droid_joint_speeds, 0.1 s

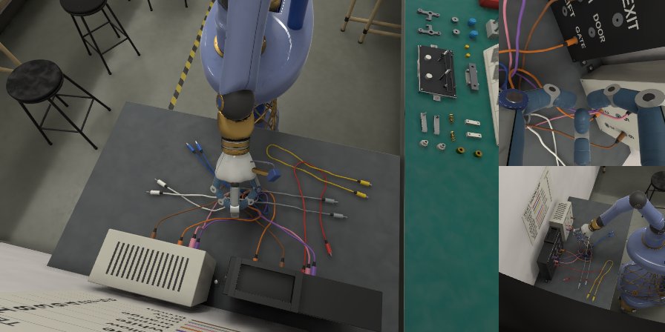R joints -30 25 -20 127 -26 -14 91, 572 112 172, 65 14 -75, 55 -77 33, 13, tips 0 -15 133, 13 7 132, -12 7 133. Torso joints 574. Base. Camera 727 165 809, -39 -7 -92, -22 98 2

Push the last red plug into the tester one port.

[-0.32, 0.15, 0.27, -0.40, 0.18, 0.50, 0.00, 0.90, 0.000, 0.000, 0.000, 0.000, 0.000, 0.000, 0.000, 0.000, 0.000, 0.000, 0.000, 0.000, 0.00]
